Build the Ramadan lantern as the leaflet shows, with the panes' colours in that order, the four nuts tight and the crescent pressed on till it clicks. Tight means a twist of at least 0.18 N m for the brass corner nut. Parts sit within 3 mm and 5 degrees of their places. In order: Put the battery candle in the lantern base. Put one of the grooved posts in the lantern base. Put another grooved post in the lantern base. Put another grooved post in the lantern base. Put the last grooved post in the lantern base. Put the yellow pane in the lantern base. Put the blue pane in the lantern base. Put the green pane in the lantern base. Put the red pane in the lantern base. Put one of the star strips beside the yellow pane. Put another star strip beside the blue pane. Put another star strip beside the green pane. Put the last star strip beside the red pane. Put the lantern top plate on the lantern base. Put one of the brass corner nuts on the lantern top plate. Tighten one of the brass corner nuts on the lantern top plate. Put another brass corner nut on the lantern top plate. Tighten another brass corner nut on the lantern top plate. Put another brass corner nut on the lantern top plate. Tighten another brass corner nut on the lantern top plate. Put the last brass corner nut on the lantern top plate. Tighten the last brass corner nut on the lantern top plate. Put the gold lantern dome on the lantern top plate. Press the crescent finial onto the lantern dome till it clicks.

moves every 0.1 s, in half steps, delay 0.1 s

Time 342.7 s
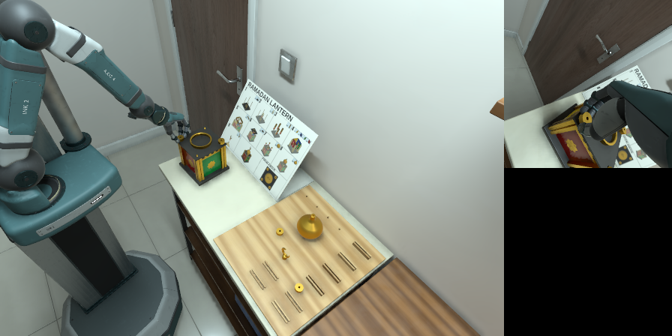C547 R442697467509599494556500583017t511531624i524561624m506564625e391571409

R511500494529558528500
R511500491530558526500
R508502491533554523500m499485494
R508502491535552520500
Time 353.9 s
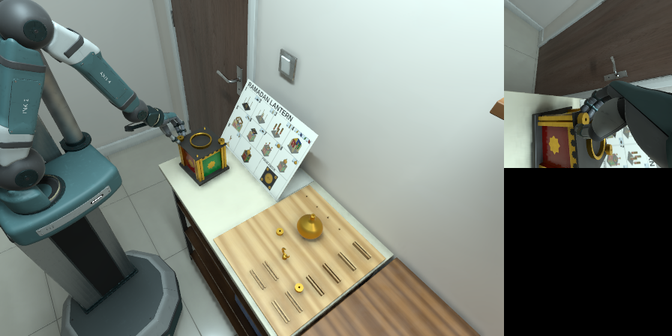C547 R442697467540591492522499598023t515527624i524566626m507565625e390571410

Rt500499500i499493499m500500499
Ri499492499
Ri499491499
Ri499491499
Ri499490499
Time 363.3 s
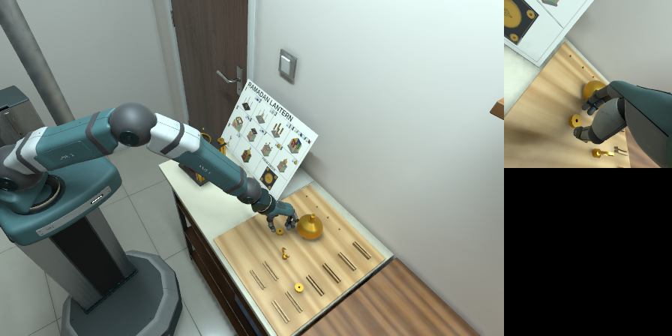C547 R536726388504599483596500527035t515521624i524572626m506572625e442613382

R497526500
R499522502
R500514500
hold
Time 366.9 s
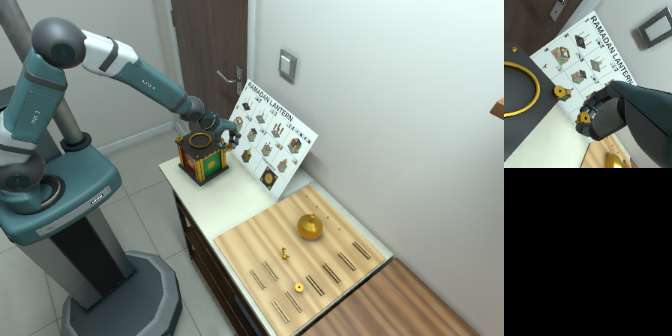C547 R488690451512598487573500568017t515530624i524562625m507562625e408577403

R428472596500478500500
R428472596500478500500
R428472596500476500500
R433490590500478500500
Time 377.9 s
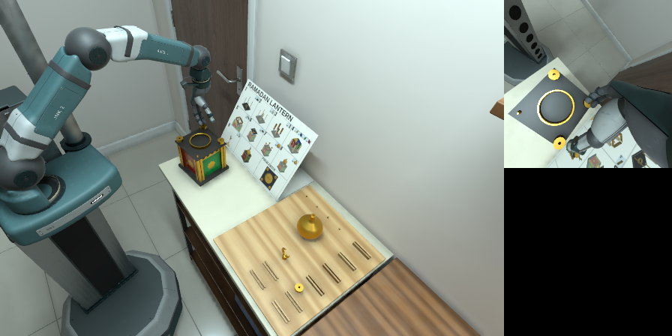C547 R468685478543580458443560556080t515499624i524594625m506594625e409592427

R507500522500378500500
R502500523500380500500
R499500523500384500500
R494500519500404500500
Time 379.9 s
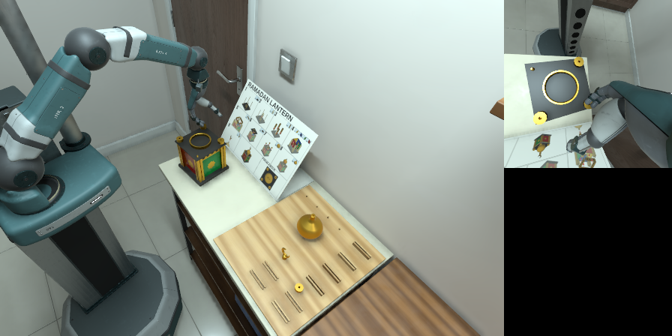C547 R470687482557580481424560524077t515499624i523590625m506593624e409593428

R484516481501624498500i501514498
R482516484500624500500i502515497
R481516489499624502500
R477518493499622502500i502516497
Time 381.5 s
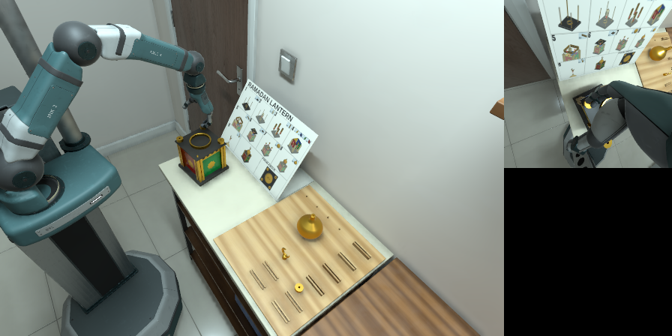C547 R456686488449580531570560461079t515499624i523593625m506594625e406587423

R518520513499618504500
R521520510497618503500i503517496
R522520506499618502500
R523520501499614502500
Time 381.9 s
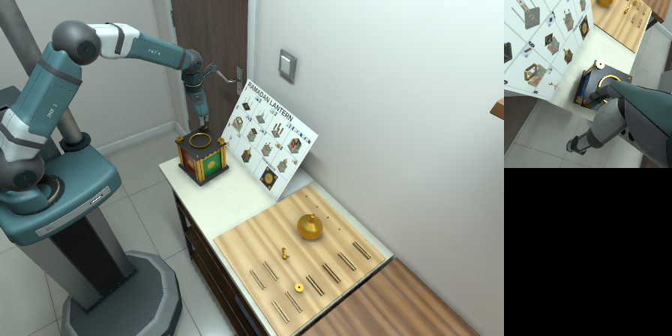C547 R461686492487580559519561423080t515499624i524594625m507595626e406587424

R518520497500596500500
R514518496500570500500
R507504498500540500500m500503500
R501488498500514500500
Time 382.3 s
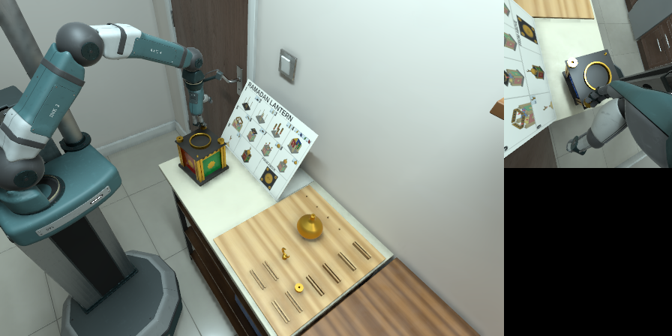C547 R466686492525580555467560427080t515499624i524594625m507595626e406589426

R497488500501482498500i502514497m500501500
R492494501501454498500i501506498m500498499
R485498503501422498500i498489503m500497500
R479500503501400498500i498485503
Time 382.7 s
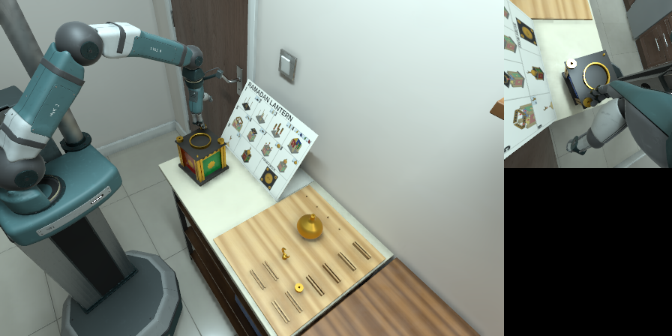C547 R466684492520580557473560425089t515499624i526610622m507597626e406588425

R477500499501388498500i498487503
R477502493500384500500m500499500
R479500490500384500500
R482502487500386500500
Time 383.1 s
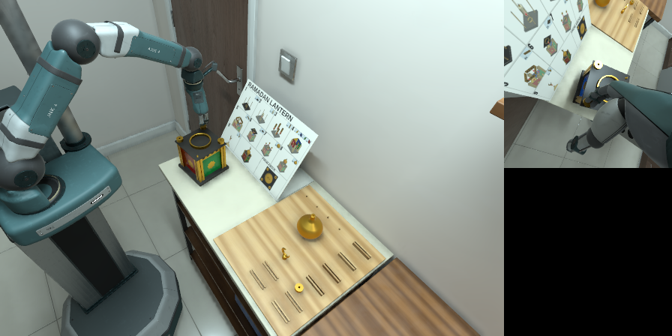C547 R459684492476580555532560427080t515500624i524595625m507594626e405586424

R486500483500386500500
R489500480500386500500
R493500478500384500500
R497502476500382500500
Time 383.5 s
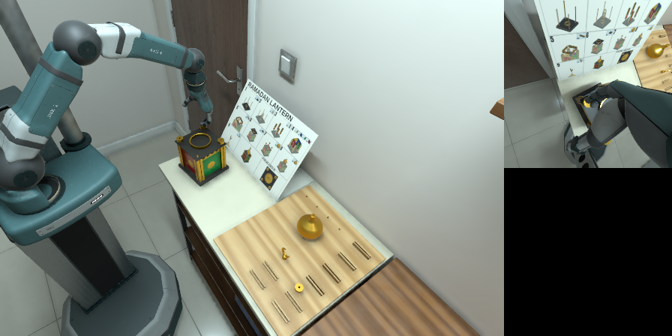C547 R455685487444580521575560473080t515499624i524594626m507594626e406587423

R502502476500384500500
R507502477500384500500
R511500481500384500500
R514500481500382500500
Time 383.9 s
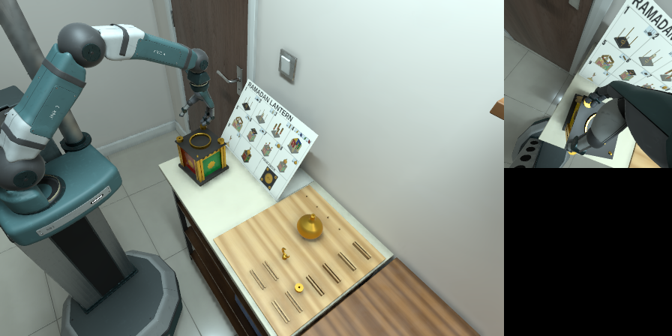C547 R455685481447580473571560537080t515499624i524594626m507594626e408588423

R517500486500382500500
R520500489500382500500
R522502496500380500500
R523502498500380500500
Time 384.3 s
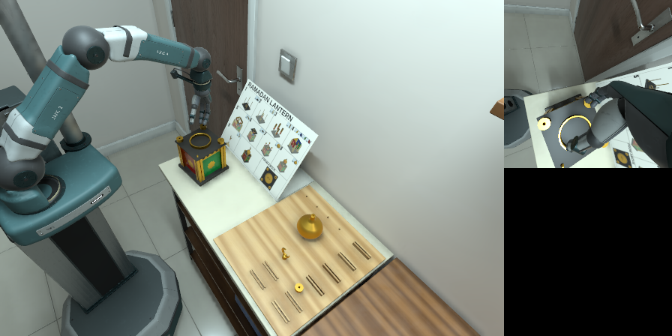C547 R460685476485580442521560577080t515499624i524594626m507594626e409590425

R523502504500380500500
R522500508500380500500
R519500514500380500500
R516500519500380500500
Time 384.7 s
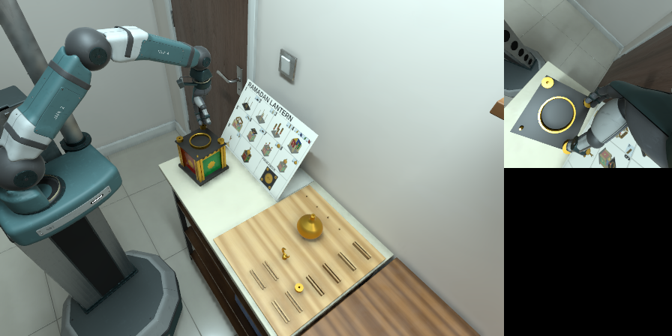C547 R467685477534580450456560567080t515499624i524594626m507594626e409592427

R511500520500378500500
R506500521500380500500
R502500523500380500500
R499500523500384500500
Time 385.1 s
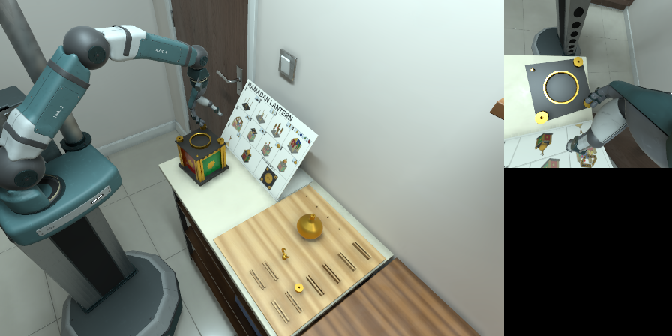C547 R471685483560580493421560510080t515499624i524594626m507594626e408591427

R494500519500404500500
R494502513500430500500
R496512507500462500500
R499522502
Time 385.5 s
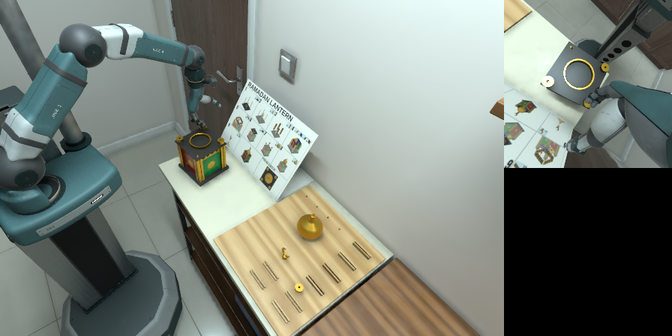C547 R470685489551580532432560458080t515499624i524594626m507594626e407590427

R500520500500498500500
hold
Ri500505499
Ri500507499m500503500
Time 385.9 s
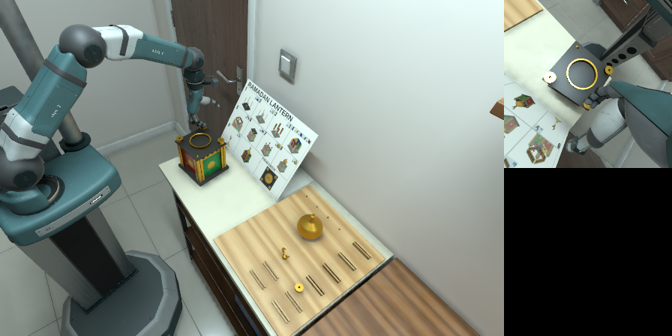C547 R469687489549580535435560453076t515499624i524589626m507592625e407590427

R504514501501506498500m500504500
R507514498501524498500i500508499
R508514494503550497500i500509499m500505500
R509514487503582497500i501510499
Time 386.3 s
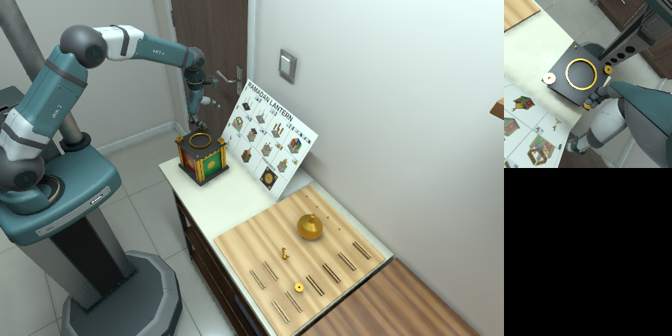C547 R469687488550581531432559457076t515499624i523589626m506592625e407591427

R509514481501606498500i501511499m500505500
R504516477501618498500i501512498m500506500
R500516476501622498500i501513498
R494516476501624498500i501514498m500506501
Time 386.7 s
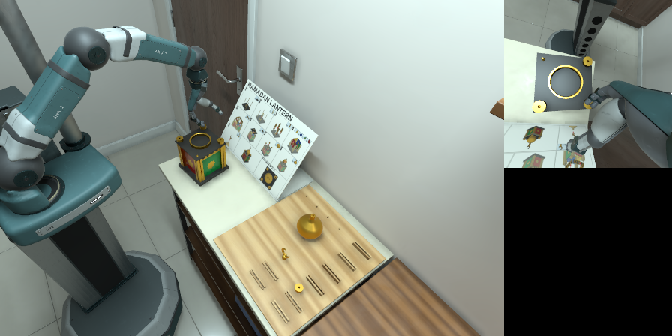C547 R470687483560580494420560508077t515499624i523589626m506593625e408592428

R490516478501624498500i502514498
R484516481500624500500i502515498
R482516484500624500500
R479516490500624500500i502516497m500506501
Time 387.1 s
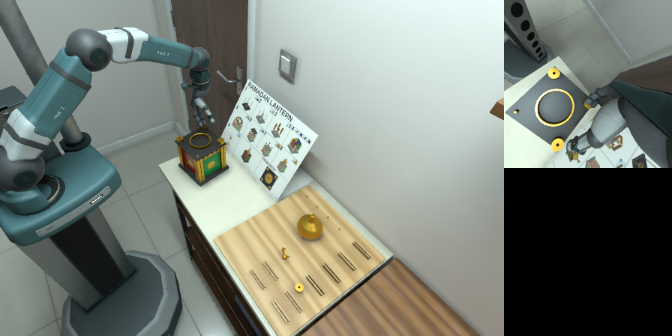C547 R467687478535580451454560565077t515499624i523590626m506593625e410593427

R477518493499622502500
R476518500499622502500i502517496
R478518504499622502500i502517496
R478516510497622503500i502518496
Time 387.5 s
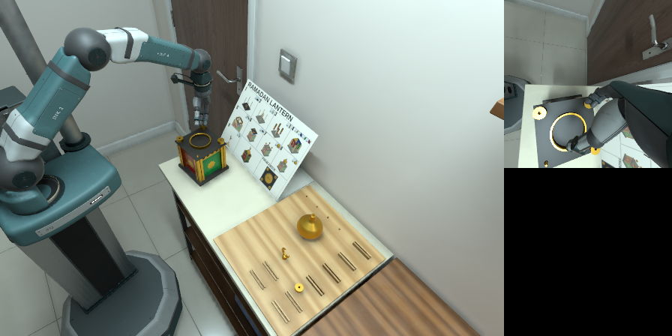C547 R461687477487581442519559578078t515499624i523591626m506593625e410591426

R481516513499620504500i502518496
R486516517499620504500i503518496
R490516521499620504500i503519496
R493518523499620504500m500507500
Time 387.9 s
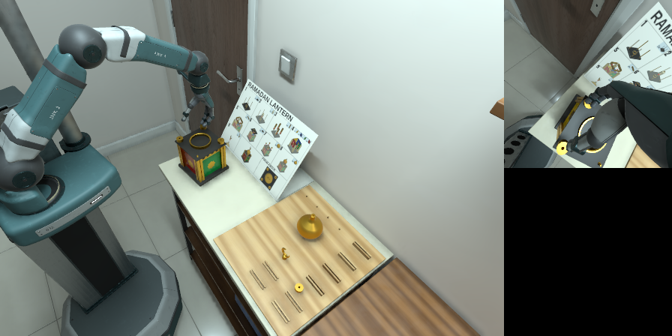C547 R456687480449581472571558540078t515499624i523592625m506593625e408589424

R498518524498618506500
R503518524498618506500
R509518523498618506500
R511520520499618504500
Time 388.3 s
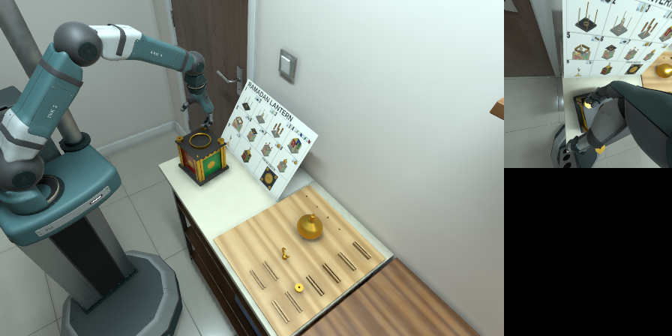C547 R455687487444580520577559476079t515499624i523593625m506594625e407587423

R517520517497616503500i504518495
R518520513497618503500m500505500
R521520510499618502500
R523520504499618502500m500504501
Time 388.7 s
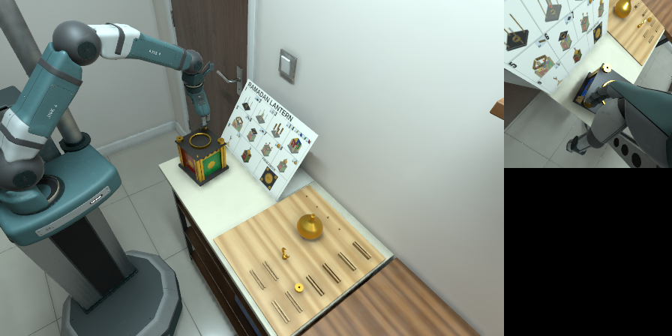C547 R459686492475580555534560428080t515499624i524594625m507595625e406587424

R523520501499614502500i503518496
R518520497500596500500
R514518496500572500500
R508504497500540500500
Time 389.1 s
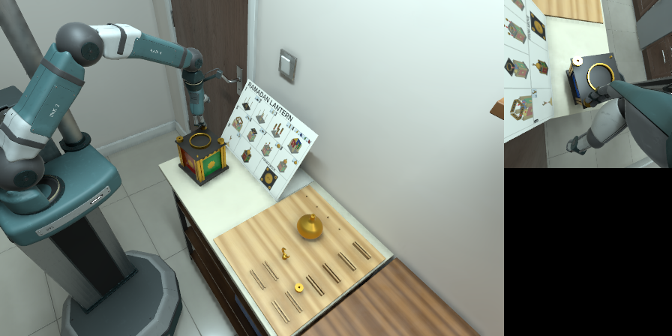C547 R465686492519580557475560424080t515499624i524594625m507595626e406589426

R503490497501512498500m499503500
R497488500501482498500i502515496
R490494502501454498500i501507498m500497499
R485498503501424498500i498489503m500496499
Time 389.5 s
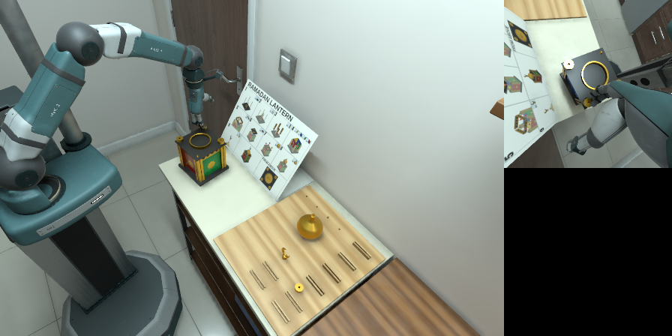C547 R466685492525580554466560427089t515499624i527610622m506598626e406588425

R480500501501400498500i497485504
R479500497500388500500i498486503
R477502493500384500500i499493501
R479502490500384500500
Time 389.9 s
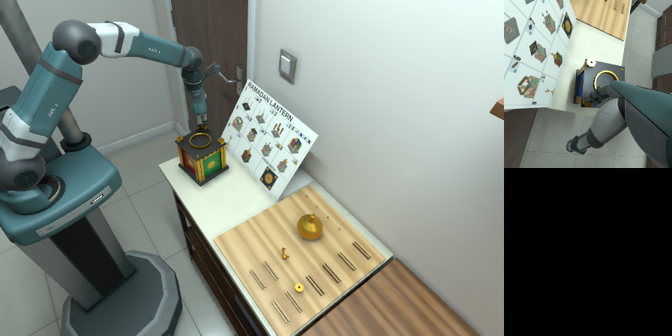C547 R461685492488580559517560422081t515500624i524597625m506594625e405587424

R482500487500386500500
R486500483500386500500
R489502480500384500500
R493502478500384500500
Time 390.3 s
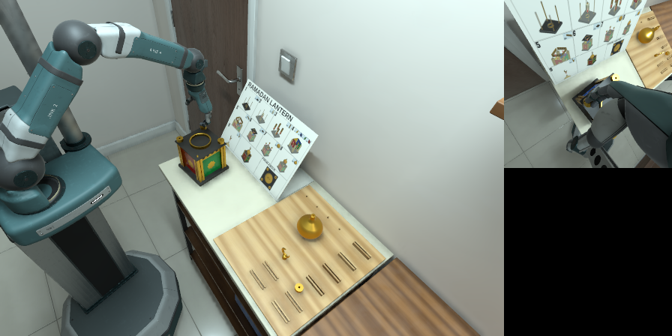C547 R456685489449580532568560458080t515499624i524594625m506594625e406587423

R496500478500384500500
R501500477500384500500
R507500477500384500500
R513500479500384500500
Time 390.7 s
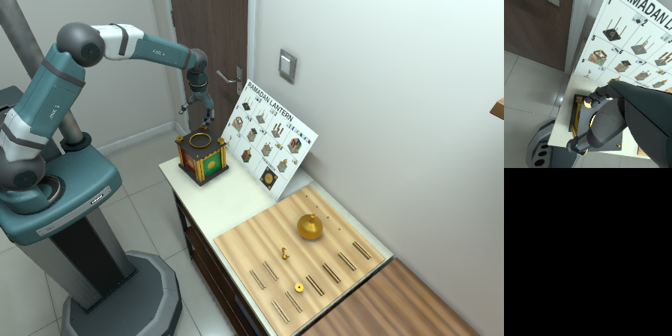C547 R455685482442580484577560522080t515499624i524594625m506594625e408588423

R514502481500384500500
R517502486500382500500
R520500489500380500500
R524500494500380500500
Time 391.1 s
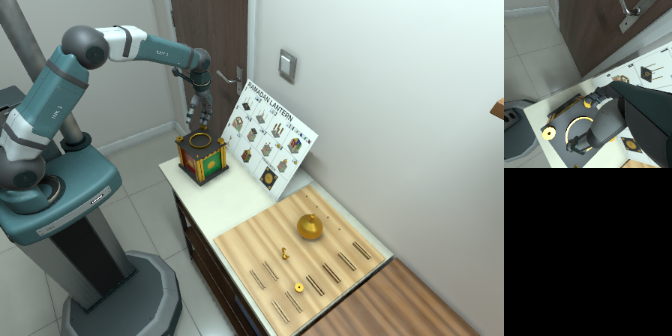C547 R459685477473580447537560571080t515499624i524594625m506594625e409590425

R523502498500380500500
R522502506500380500500
R521500510500380500500
R519500514500380500500
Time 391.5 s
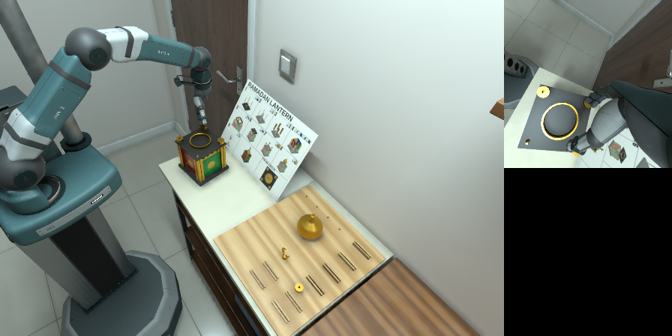C547 R466685477522580444471560574080t515499624i524594625m506594625e409592426

R517500517500378500500
R511500520500380500500
R507500522500380500500
R502500523500380500500
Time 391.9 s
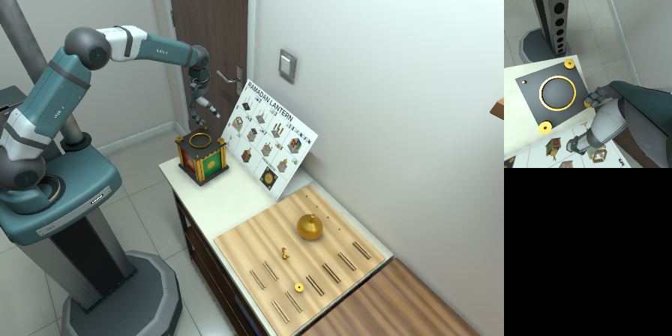C547 R470686481557580480425560527080t515499624i524594625m506594625e408592427

R499500523500384500500
R494500519500404500500
R494502513500428500500
R496512507500462500500
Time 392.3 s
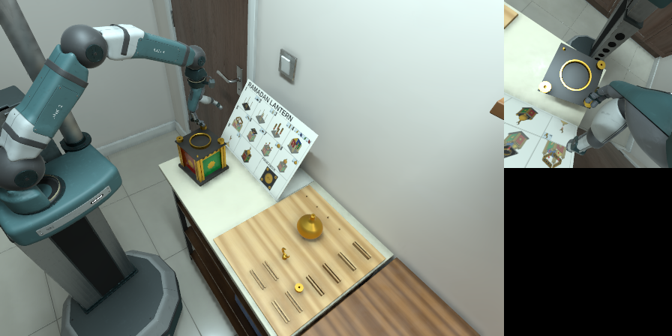C547 R470686488554580526428560466080t515499624i524594625m506594625e407590427

R499522502500486500500
R500520500
Ri500503500
Ri500505499
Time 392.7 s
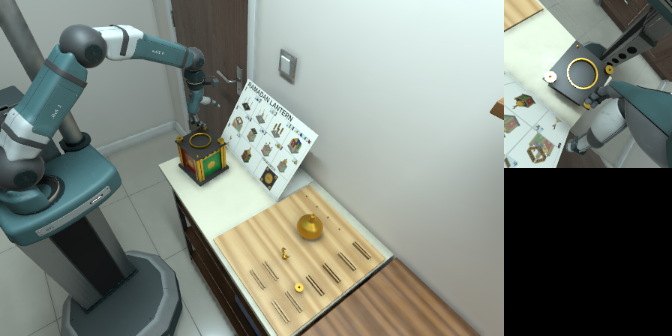C547 R469687489549580535435560453077t515499624i524589626m506592625e407591427

Ri500507499
R504514501501504498500m501503501
R507514498503524497500i501508500
R508514494503550497500i501509499m501504501
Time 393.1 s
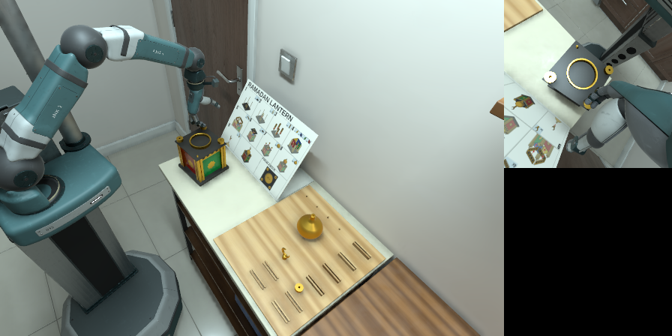C547 R469687489549581534434559453076t515499624i523589625m506592625e407591427

R509514487501582498500i501510499
R509516481501606498500i501511499m500505501
R504516477501620498500i501512499
R500516476501624498500i501513498m500506501
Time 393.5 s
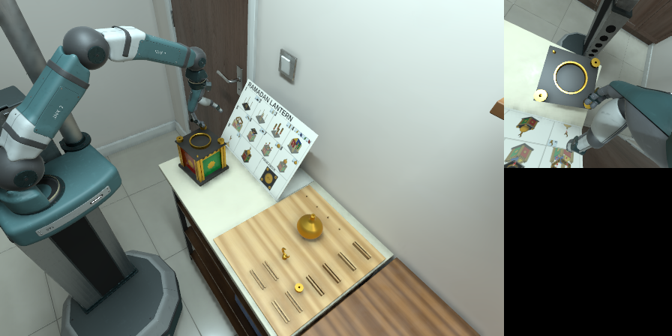C547 R470687485559580506420560491076t515499624i524589626m507592625e408592428

R494516476501624498500i501514498
R490516478501622498500i501515497m500507500
R484516481500624500500i501516497
R482516484500624500500i501517497
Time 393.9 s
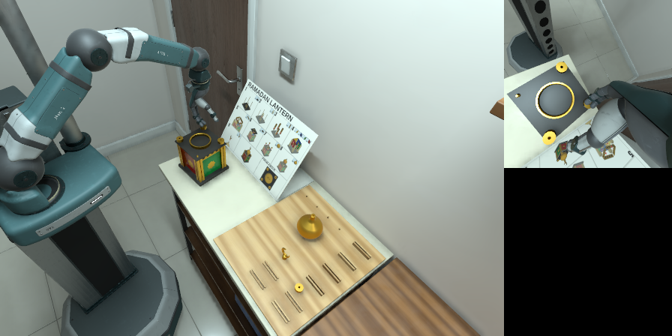C547 R468687479545580460441560554076t515499624i523589626m506592625e409593428

R479516490500622500500i501517497m500507501
R477516493500624500500i502518496
R476518500499624502500i502518496m500507500
R476518506499622502500i502519496
